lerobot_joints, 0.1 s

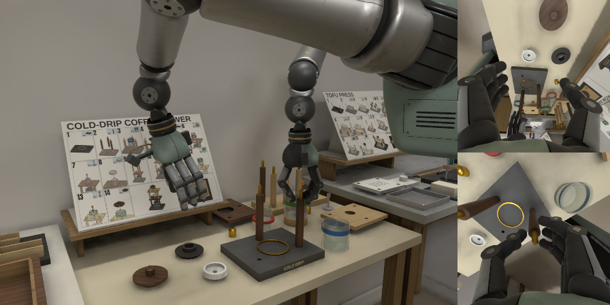R joints 107 7 -114 122 -64 5 -16, 355 -12 167, -2 -3 -100, -79 -61 4, 25, tips 0 -21 145, 23 16 146, 0 22 148, -23 16 146. L joints 113 50 -123 100 -65 25 -62, 519 266 222, -10 -24 -97, 93 -38 0, 90, tips 0 55 145, 23 -53 147, 0 -53 147, -23 -53 147. Torso joints 803. Base. Camera -13 815 466, 58 -79 -20, -81 -59 -1
{"right_j1.pos": 106.8, "right_j2.pos": 7.3, "right_j3.pos": -114.3, "right_j4.pos": 121.7, "right_j5.pos": -64.1, "right_j6.pos": 4.9, "right_j7.pos": -16.1, "right_grip.pos": 20, "right_thumb_x.pos": 0.0, "right_thumb_y.pos": -20.9, "right_thumb_z.pos": 144.7, "right_index_x.pos": 23.0, "right_index_y.pos": 15.7, "right_index_z.pos": 145.6, "right_middle_x.pos": 0.0, "right_middle_y.pos": 21.7, "right_middle_z.pos": 147.5, "right_ring_x.pos": -23.0, "right_ring_y.pos": 15.7, "right_ring_z.pos": 145.6, "left_j1.pos": 113.3, "left_j2.pos": 49.6, "left_j3.pos": -123.1, "left_j4.pos": 99.8, "left_j5.pos": -65.4, "left_j6.pos": 25.4, "left_j7.pos": -62.1, "left_grip.pos": 71, "left_thumb_x.pos": 0.0, "left_thumb_y.pos": 55.0, "left_thumb_z.pos": 145.1, "left_index_x.pos": 23.0, "left_index_y.pos": -52.7, "left_index_z.pos": 146.6, "left_middle_x.pos": 0.0, "left_middle_y.pos": -52.7, "left_middle_z.pos": 146.6, "left_ring_x.pos": -23.0, "left_ring_y.pos": -52.7, "left_ring_z.pos": 146.6, "t1.pos": 802.5, "forward.pos": 0.0, "left.pos": 0.0, "turn_left.pos": 0.0}

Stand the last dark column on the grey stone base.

{"right_j1.pos": 109.6, "right_j2.pos": 8.5, "right_j3.pos": -111.5, "right_j4.pos": 122.9, "right_j5.pos": -65.5, "right_j6.pos": 8.4, "right_j7.pos": -15.5, "right_grip.pos": 24, "right_thumb_x.pos": 0.0, "right_thumb_y.pos": -24.5, "right_thumb_z.pos": 144.6, "right_index_x.pos": 23.0, "right_index_y.pos": 21.4, "right_index_z.pos": 146.7, "right_middle_x.pos": 0.0, "right_middle_y.pos": 23.2, "right_middle_z.pos": 147.1, "right_ring_x.pos": -23.0, "right_ring_y.pos": 21.4, "right_ring_z.pos": 146.7, "left_j1.pos": 113.4, "left_j2.pos": 49.6, "left_j3.pos": -123.1, "left_j4.pos": 99.8, "left_j5.pos": -65.4, "left_j6.pos": 25.4, "left_j7.pos": -62.1, "left_grip.pos": 71, "left_thumb_x.pos": 0.0, "left_thumb_y.pos": 55.1, "left_thumb_z.pos": 145.4, "left_index_x.pos": 23.0, "left_index_y.pos": -52.4, "left_index_z.pos": 146.5, "left_middle_x.pos": 0.0, "left_middle_y.pos": -52.4, "left_middle_z.pos": 146.5, "left_ring_x.pos": -23.0, "left_ring_y.pos": -52.4, "left_ring_z.pos": 146.5, "t1.pos": 802.5, "forward.pos": 0.0, "left.pos": 0.2, "turn_left.pos": 0.0}
